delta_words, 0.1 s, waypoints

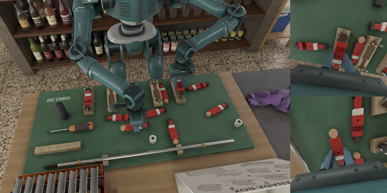R -37 790 460, 0 100 0, -16 0 99, 29. L 165 761 677, 1 100 0, -99 1 -15, 29. Base. Camera 1655, 0 79 62, 100 0 0

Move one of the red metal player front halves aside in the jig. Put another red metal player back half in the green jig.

R down 18 away 2 tipaway 0 close 29 L down 20 close 29 B500499500
